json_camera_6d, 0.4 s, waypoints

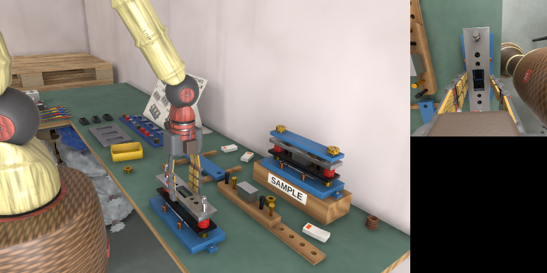R -59 147 855, -1 92 38, -83 20 -52, 55. Base. Camera 570, 2 -92 -38
{"arm": {"position": [-0.059, 0.147, 0.855], "rotation": [0.557, 0.325, -0.764, -0.830, 0.203, -0.519], "gripper": 0.055}, "base": [0.000, 0.000, 0.000]}

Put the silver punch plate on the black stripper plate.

{"arm": {"position": [-0.059, 0.148, 0.855], "rotation": [0.558, 0.324, -0.764, -0.830, 0.204, -0.519], "gripper": 0.044}, "base": [0.000, 0.000, 0.000]}
